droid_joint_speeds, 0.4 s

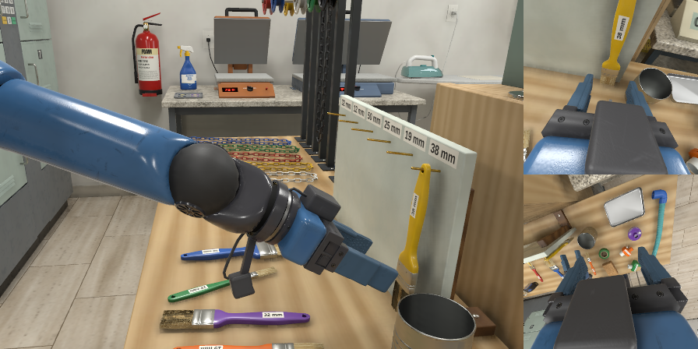R joints -23 41 72 0 -113 23, 606 11 1129, 0 0 -100, 0 -100 0, 94. L joints -7 -12 85 -45 -19 50, 523 209 908, 86 12 -49, 13 -99 0, 62. Torso joints 845. Base. Camera 384 -230 1166, 2 95 -32, 100 -2 1

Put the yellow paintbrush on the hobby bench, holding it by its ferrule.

[0.00, 0.00, 0.00, 0.00, 0.00, 0.00, 0.00, 0.08, 0.20, -0.28, 0.04, 0.09, -0.07, 0.45, 0.000, 0.000, 0.000, 0.000]
